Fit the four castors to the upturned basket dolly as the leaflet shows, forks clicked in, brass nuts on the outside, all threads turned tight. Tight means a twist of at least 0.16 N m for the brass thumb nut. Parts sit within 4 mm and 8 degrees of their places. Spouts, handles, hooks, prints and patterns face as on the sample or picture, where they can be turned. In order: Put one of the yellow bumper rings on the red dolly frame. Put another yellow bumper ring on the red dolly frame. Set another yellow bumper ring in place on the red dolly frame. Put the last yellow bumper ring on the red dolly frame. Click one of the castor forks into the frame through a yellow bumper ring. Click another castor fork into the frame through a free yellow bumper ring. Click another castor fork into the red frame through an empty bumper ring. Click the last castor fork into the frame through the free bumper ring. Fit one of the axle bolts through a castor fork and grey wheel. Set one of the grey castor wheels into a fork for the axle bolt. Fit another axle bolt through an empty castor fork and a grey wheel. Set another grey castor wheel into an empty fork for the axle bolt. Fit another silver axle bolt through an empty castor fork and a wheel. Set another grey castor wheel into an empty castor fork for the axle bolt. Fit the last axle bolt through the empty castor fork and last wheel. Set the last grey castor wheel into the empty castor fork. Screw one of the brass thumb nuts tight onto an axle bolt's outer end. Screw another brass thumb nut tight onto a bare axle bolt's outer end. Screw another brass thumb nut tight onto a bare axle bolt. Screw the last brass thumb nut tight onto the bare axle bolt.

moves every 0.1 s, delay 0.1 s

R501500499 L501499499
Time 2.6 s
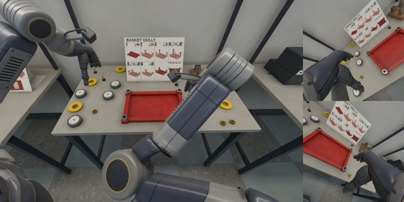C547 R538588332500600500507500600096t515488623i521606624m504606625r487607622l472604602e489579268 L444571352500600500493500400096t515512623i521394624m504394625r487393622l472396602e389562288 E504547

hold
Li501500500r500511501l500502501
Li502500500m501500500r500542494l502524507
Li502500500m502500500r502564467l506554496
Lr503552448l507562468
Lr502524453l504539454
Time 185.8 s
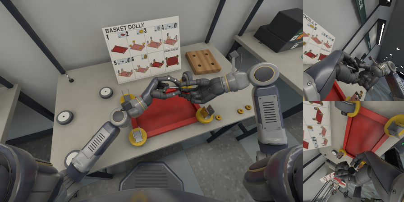C557 R529593324400497501497599514029t515525624i524570625m506569625r490540566l479539560e600613259 L525593324600500500499534406018t514471624i524438626m506437625r490457556l478458551e426628244 E500557

Rt500503500i500496500m500496500
Rt500503500i500496500m500496500
Rt500498500m500496500
Ri500496500m500496500
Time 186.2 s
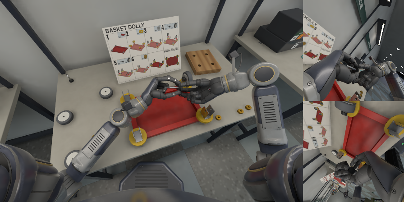C557 R529593324400497501497599514022t515527624i524565625m506564625r490540566l479539560e600613259 L525593324600501500499534406018t514471624i524439626m506437625r490457556l478458551e426628244 E500557

Rt500504499i499500500m500499500
Rt501513497i499496499m500496498r500500498l500500498
Rt501521494i499493497m500493496r500500497l501500497
Rt502521494i499490497m500491496
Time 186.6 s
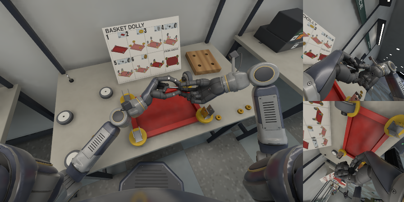C557 R529593324400497501497599514021t515527624i523563625m506562625r490540566l479539559e600613259 L525593324600501500499534406018t514471624i524438626m506437625r490457556l478458551e426628244 E500557

Rm499490496r500500497l501501497
Rr500500497
Rl500500498
Rm500491496r500500497l500500498
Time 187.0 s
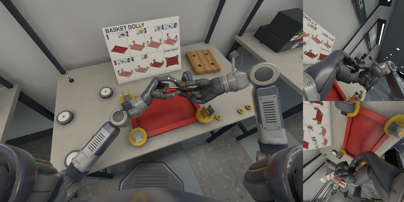C557 R529593324400497501497599514018t515529624i524563625m506562625r490540562l479540556e600613259 L525593324600501500499534406018t514471624i524438626m506437625r490457556l478458551e426628244 E500557

hold
Rr500501497l500501498 Lt502487496i499508497m500506497
Lt501495499i500503499m500502499
Lt500501500i500499500m500499500
Rr500501498l500501498 Lt500502500i500497500m500498500
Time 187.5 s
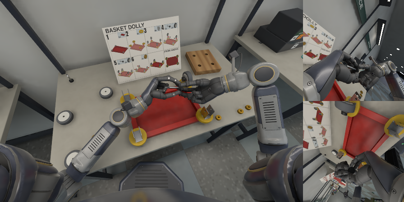C557 R529593324400497501497599514018t515529624i524562625m506562625r490541558l479540553e600613259 L525593324600501500500534406019t514472624i524438626m506437625r490457556l478458551e426628244 E500557

Lt500503500i499496500m500497500
Lt500504500i500496500m500496500
Rt501520494r499502499 Lt501505500i500492500m500493500r500502503l501502502
Lt501503500i500494500r500502507l500501503
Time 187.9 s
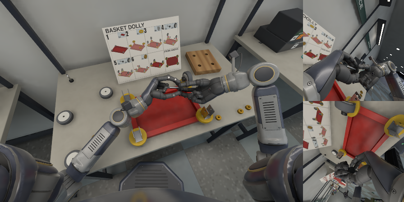C557 R529593324400497501497599514018t515529624i524563625m506562625r490541556l478541551e600613259 L525593324600500500499534406026t514475624i524434626m506434625r490457556l478458551e426628244 E500557

Lr500500505l501502506
Lm501499500r500500503l500501504
Lr500500502
Lr500500502l500500502
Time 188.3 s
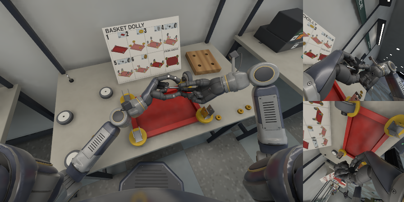C557 R529593324400497501497599514018t515529624i524563625m506562625r490543556l478541551e600613259 L525593324600500500499534406035t515478624i524428626m506428625r490458562l478460556e426628244 E500557

Lr500500502
Lr500500502l501500502
hold
Ll501500501
L496499499r500501501l500500501
L490499499
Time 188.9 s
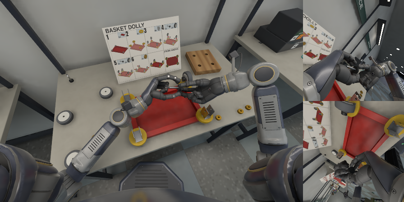C557 R529593324400497501497599514018t515529624i524563625m506562625r490543556l478541551e600613259 L525593324600500500499534406035t515478624i524428626m507428625r490459565l479461559e426628244 E500557

L481499499r500501501
L474499498
L469498497500501501500
L467496496500502503500
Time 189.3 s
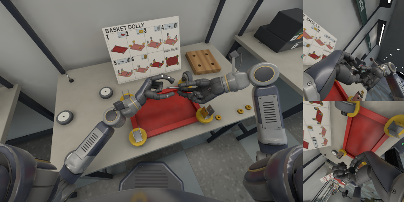C557 R529593324400497501497599514018t515529624i524563625m506562625r490543556l478541551e600613259 L518593324600501500500534406035t515478624i524428626m507428625r490460566l478461560e422627241 E500557

L471494493499504507500
L479492489498505510500t500504500i500496500m500496500e450470515
L487491486497506513500t500512500i500488500m500488500e441456527
L491490485497507515500t500520500i500480500m500480500e441442536
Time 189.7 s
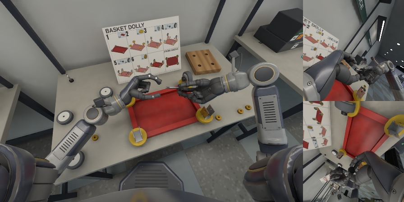C557 R529593324400497501497599514018t515529624i524563625m506562625r490543556l478541551e601613259 L506591321599510495492532406036t515479624i524428626m507428625r490460566l478461560e405618242 E500557

L493489485497508516500t500524500i500477500m500477500e448434537
L492490485496507516500
L488492486496506516500i500492499
L485494487496505517500
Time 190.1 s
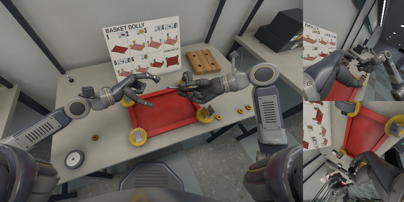C557 R529593324400497501497599514018t515529624i524563625m506562625r490543556l478541551e601613259 L502588315593533483475523406085t515503625i524403626m507403625r490460566l478461560e383590257 E500557

L482496488495504517500
L480497489495503517500
L478498491495503517500e491460494
L477498491495502518500e494462494
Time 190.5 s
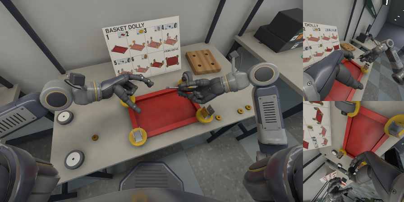C557 R529593324400497501497599514018t515529624i524563625m506562625r490543556l478541551e601613259 L493587310580554475465509407090t515506625i524401625m507401625r490460566l478461560e376570257 E500557

L475498492495501518500e496467492
L472498493496501517500e499471489
L469498495496500517500e499469486
Ri498490497m500492497 L467499497497499518500
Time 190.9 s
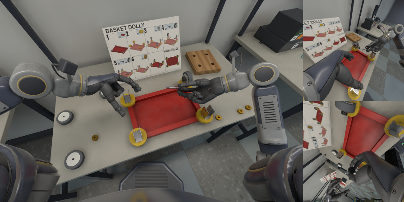C557 R529593324400497501497599514018t515529624i524563625m506562625r490543556l478541551e601613259 L481587306563571469463492407090t515506625i524401625m507401625r490460566l478461560e374554253 E500557

L466498498497498518500
L465498498497498518500
L464499498497497518500e502486491
L464499499498497518500e501497497
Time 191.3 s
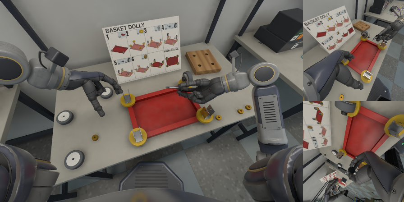C557 R529593324400497501497599514018t515529624i524563625m506562625r490543556l478541551e601613259 L465586305542584467470478407090t515506625i524401625m507401625r490460566l478461560e375542247 E500557

L463499501499496518500e500500498
L462500503500495517500e501500498
L460500504500495517500e500498496
L460499505501495518500e499500498
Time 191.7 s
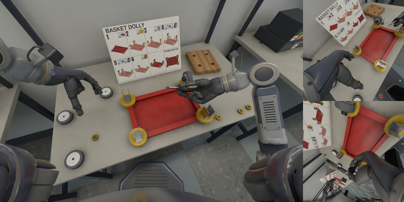C557 R529593324400497501497599514018t515529624i524563625m506562625r490543556l478541551e601613259 L448586306521592467483470406090t515506625i524401625m507401625r490460566l478461560e375541244 E500557

L460500505502494518500e500500498
L461503505502494517500e500503499
L463509505502495517500e498508500
L466517505503495516500
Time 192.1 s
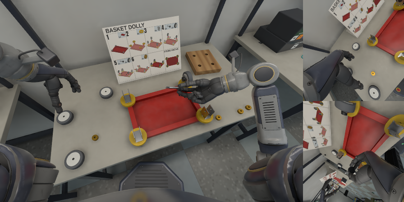C557 R529593324400497501497599514018t515529624i524563625m506562625r490543556l478541551e601613259 L429587308500595470500470405090t515506625i524401625m507401625r490460566l478461560e375542242 E500557

L469527506505495515500
L471535507506495514500
L472539507506495513500
L473541507506495513500e498512501
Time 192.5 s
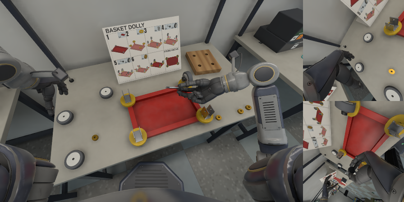C557 R529593324400497501497599514018t515529624i524563625m506562625r490543556l478541551e601613259 L414598312480595475514477404090t515506625i524401625m507401625r490460566l478461560e375546241 E500557

L473542508507495513500e498514503
L474543508507496512500e499518506
L476543507506496512500
L478542506506496511500
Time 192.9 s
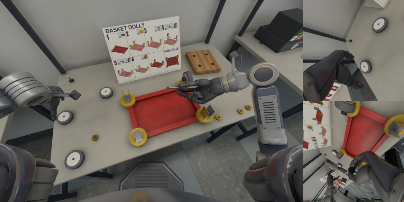C557 R529594324400497501497599514018t515529624i524563625m506562625r490543556l478541551e601613259 L401616316464591481525489404090t515506625i524401625m507401625r490460566l478461560e374553241 E500557

L483537505505497508500
L488530503503498506500
L494520501502499504500e501511507
L499511500e500505504
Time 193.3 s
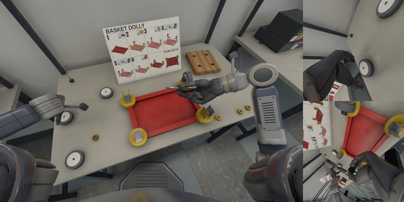C557 R529594324400497501497599514018t515529624i524563625m506562625r490543556l478541551e600614259 L392633318454587484530499405090t515506625i524401625m507401625r490460566l478461560e374564244 E500557

L500504500
hold
hold
hold
hold
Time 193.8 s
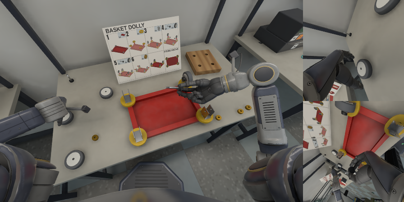C557 R529593324400497501497599514018t515529624i524563625m506562625r490543556l478541551e601613259 L392635319452587485530500405090t515506625i524401625m507401625r490460566l478461560e374564245 E500557

L501499499
hold
hold
L501500499
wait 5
L500503500
L500509500
L500515499
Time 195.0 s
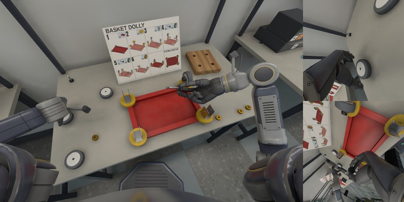C557 R529593324400497501497599514018t515529624i524563625m506562625r490543556l478541551e601613259 L392636319452587485530500405090t515506625i524401625m507401625r490460566l478461560e374565245 E500557

L500519499
L500516499
L501512499
hold
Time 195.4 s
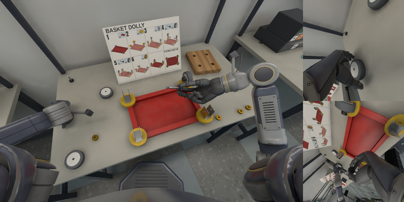C557 R529593324400497501497599514018t515529624i524563625m506562625r490543556l478541551e601613259 L392644319452587485530500405090t515506625i524401625m507401625r490460566l478461560e375570246 E500557

hold
L500499499
Lt500496500i500506500m500505500
hold
Lt500496500i500505500m500505500
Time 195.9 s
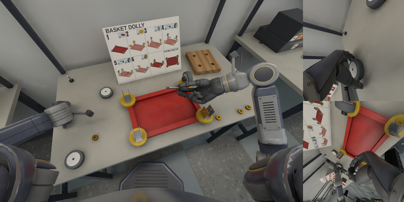C557 R529593324400497501497599514018t515529624i524563625m506562625r490543556l478541551e601613259 L392645319452587485530500405085t515504625i524404625m507404625r490460566l478461560e375571246 E500557

Lt500496500i500505500m500505500
Lt500496500i500505500m500505500
Lt500496500i500505500m500505500
Lt500497500i500505500m500505500
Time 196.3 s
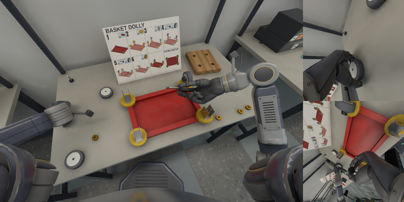C557 R529593324400497501497599514018t515529624i524563625m506562625r490543556l478541551e601613259 L392645319452587485530500405073t515499625i524410625m507410625r490460566l478461560e375571246 E500557

Lt500497500i500501500m500505500
Lt500499500i500501500m500501500
Lt500493500i500503500m500502499r500500499l501500499
Lt500487500i499506500m500504499r500500497l501500497
Lt500485500i499507500m500506499
Li499508500r500500497
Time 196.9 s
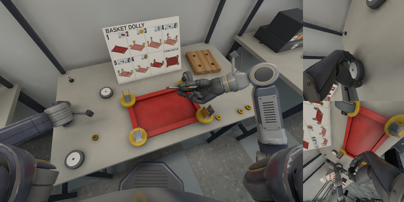C557 R529593324400497501497599514018t515529624i524563625m506562625r490543556l478541551e601613259 L392645319452587485530500405070t515497624i524412625m507412625r490460565l479461558e375571246 E500557

Lt500485500i500510500m500509500r500500497l501500498
Ll501500498
Lt501485500r500500497l500500498
Rt502519494i498489496 Lr500500497l500500498
R498498501 L501498499
R495496503501499500500 L501495499i499508500r500499497l500499498
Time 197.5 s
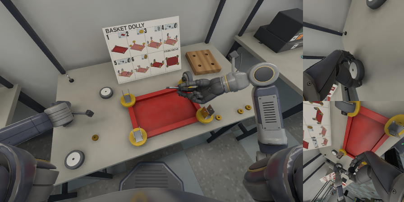C557 R529593324400497501497599514018t515529624i524563625m506562625r490543556l478541551e601613259 L392644319452587485530500405069t515497624i524413625m507413625r490460560l479461554e375571246 E500557

R489493508501498500500 L501489500e498491502
R481489515502497500500 L501482500500499499500
R473488522502495500500 L504474501501499496500r500499499l500499499
R466489527502494500500 L508469502501499492500
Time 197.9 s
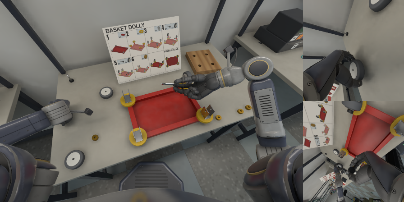C557 R524590328400497498497599515018t515529624i524563625m506562625r490543556l478541551e602610266 L392640319453587485531500405069t515497624i524413625m507413626r490459557l479460552e375568246 E500557

R464496528503494500500 L512466503502499489500
R466506526503494500500e487487533 L516465504503498485500r499499499l500499499e499484490
R472518522503494500500 L519465505503497483500e498485490
R478530517503494499500 L520464505503498482500e500489491
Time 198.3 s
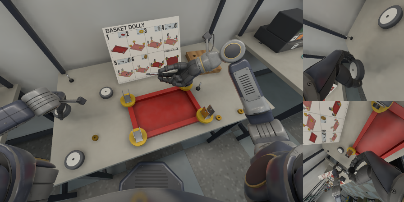C557 R509589339401498487495598518018t515529624i524563625m506562625r490543556l478541551e598603283 L398626320468594487533498406069t515497624i524413625m507413626r490459557l478459551e374561241 E500557

R483540513503494499500 L520465505504498482500e501495491
R486546511503494500500 L519465505504497482500e500496492
R488548510503494500500 L520468506503497482500e500499498
R488547509502494499500 L522470506503498482500e500504500
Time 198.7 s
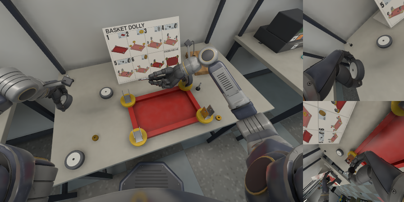C557 R501605346403499477494597522018t515529624i524563625m506562625r490543556l478541551e591605288 L407612323495600491535494407069t515497624i524413625m507413626r490458556l478458551e374558237 E500557

R489542507502495499500 L525476507503498481500e500507503
R490536504502497500500 L528484508503497481500e499511505
R492525502501498500500 L532490509504497482500e500515509
R495514500 L535496510504498482500e502519514
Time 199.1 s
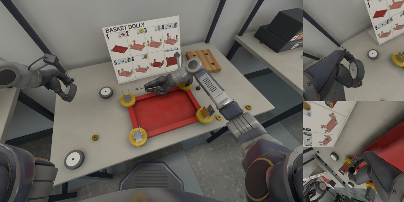C557 R495624349405500470492597524018t515529624i524563625m506562625r490543556l478541551e585608289 L419601327523597496536488407069t515497624i524413625m507413626r490458556l478458551e374560238 E500557

R498507499 L537500510503498482500e502521515
L537501510503497482500e503524514
L537501510504497482500e505526512
L537503510504498482500e506528511
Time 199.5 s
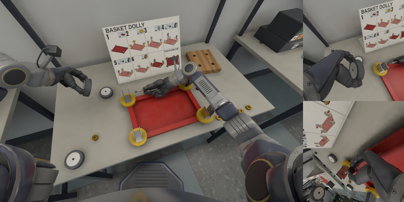C557 R494629349405500469492597524018t515529624i524563625m506562625r490543556l478541551e583609289 L435600332548587502535483408069t515497624i524413625m507413626r490458556l478458551e375569243 E500557

L537506509503498482500e508530510
L536510509503497482500e511534509
L535512510504497482500e514536506
L535513510504498482500
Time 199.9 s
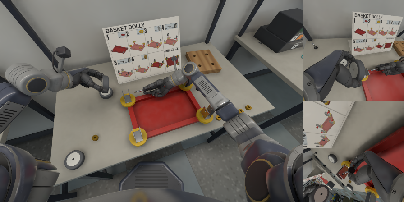C557 R494629349405500469492597524018t515529624i524563625m506562625r490543556l478541551e583609289 L452603337570571508533478408068t515497624i524413625m507413626r490458556l478458551e379583247 E500557

L531513508503498485500
L525513506502498488500
L517511504502498492500
L509509501501499496500
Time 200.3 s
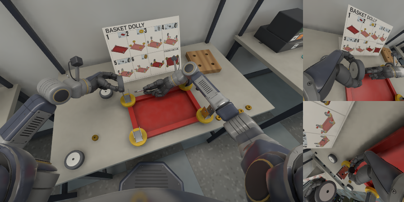C557 R494628349405500469493597524018t515529624i524563625m506562625r490543556l478541551e583609289 L466608342584552513530474408068t515497624i524413625m507413626r490458556l478458551e386597248 E500557

L503505500501500498500
hold
hold
hold
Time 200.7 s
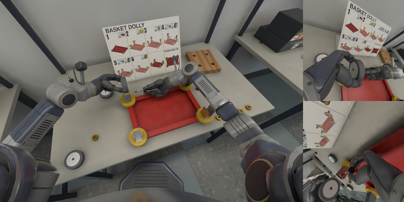C557 R494628349405500469492597524018t515529624i524563625m506562625r490543556l478541551e583609289 L468611342586548515530474408068t515497624i524413625m507413626r490458556l478458551e389601247 E500557

hold
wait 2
R498499498 L500501498500499499500
R496499497 L500503498
R494499497501499500500 L499506497501498498500
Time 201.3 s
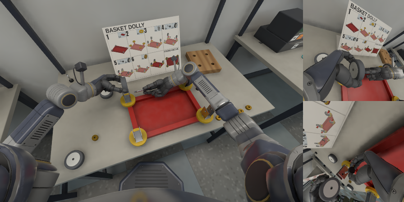C557 R493628349405500469492597524018t515529624i524563625m506562625r490543556l478541551e583609289 L468612342587547515530474408068t515497624i524413625m507413626r490458556l478458551e389601247 E500557

R492499497501499499500 L498509497501497497500
R493498497 L498511497501497497500e505506488
R495498497 L498512498501498498500e504505490
L499513498e505505493
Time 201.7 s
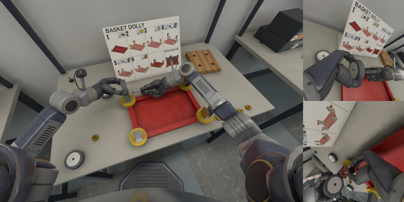C557 R490628348405502468493597525018t515529624i524563625m506562625r490543556l478541551e582609290 L467616342588544519533474409068t515497624i524413625m507413626r490458556l478458551e391605242 E500557

L501514498e504504496
L501515499e503503497
L500518499e503503497
L500515499e503503497
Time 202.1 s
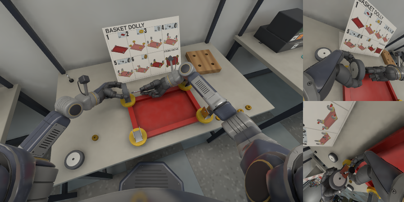C557 R490628348405501468493597525018t515529624i524563625m506562625r490543556l478541551e581609290 L467623342588544519533474409068t515497624i524413625m506414626r490458556l478458551e393607239 E500557

L500513499e502503498
L500508499e501501499
L500505499
hold
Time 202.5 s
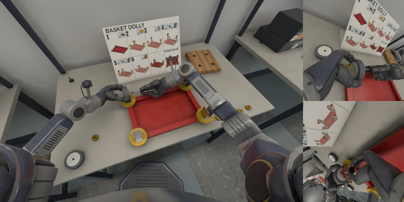C557 R490628348405501468493597525018t515529624i524563625m506562625r490543556l478541551e581609290 L467628342588543519533474409068t515497624i524413625m506414626r490458556l478458551e394608238 E500557

hold
hold
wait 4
R499499498500499500500
R498499498
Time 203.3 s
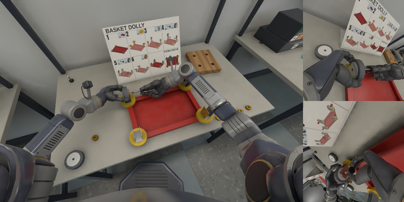C557 R490628348405501468493597525018t515529624i524563625m506562625r490543556l478541551e581609290 L467628341588544519533474409068t515497624i524413625m506414626r490458556l478458551e394608238 E500557

R497499498
R495499497
R494499496
R494499497
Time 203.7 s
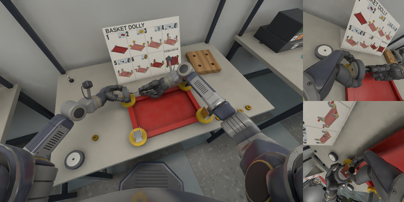C557 R488628347405501467493597525018t515529624i524563625m506562625r490543556l478541551e581609290 L467628341588544519533474409068t515497624i524413625m506414626r490458556l478458551e394608238 E500557

R494499497
R493499496
R492500496
R491500496
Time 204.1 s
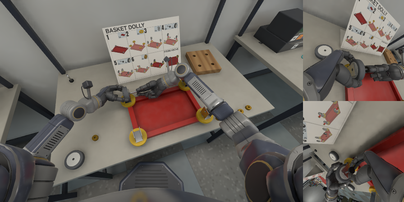C557 R485628346405501467493597525018t515529624i524563625m506562625r490543556l478541551e580609291 L467628341588544519533474409068t515497624i524413625m506414626r490458556l478458551e394608238 E500557

R490499495
R490499495
R490500495500500501500
R491500496
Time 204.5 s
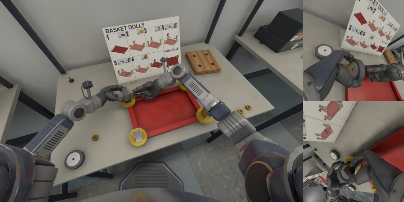C557 R480628345405501467493597525018t515529624i524563625m506562625r490543556l478541551e578609291 L467628341588544519533474409068t515497624i524413625m506414626r490458556l478458551e394608238 E500557

R493499497
R496499497
R497499497
hold
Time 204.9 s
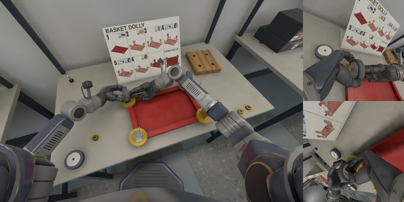C557 R477628344405501468492597525018t515529624i524563625m506562625r490543556l478541551e576610291 L467628341588544519533474409068t515497624i524413625m506414626r490458556l478458551e394608238 E500557

hold
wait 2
Lt502484500i498509500m500507498r500499500
hold
hold
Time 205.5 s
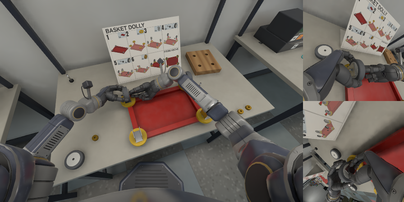C557 R477628344405501468492597525018t515529624i524563625m506562625r490543556l478541551e576610291 L467628341588544519533474409068t515497624i524413625m506414626r490458556l478458551e394608238 E500557

Rt501510497i499495498m500496498 Lt501492500i500504500m500503499
Rt500499500i500499500m500499500 Lt499500500i501500500m500500501r500501500
Rt500498500i500501500m500501500 Lt500502500i500498500m500499501
Rt500498500i500503500m500503500 Lt500503500i500497500m500497500
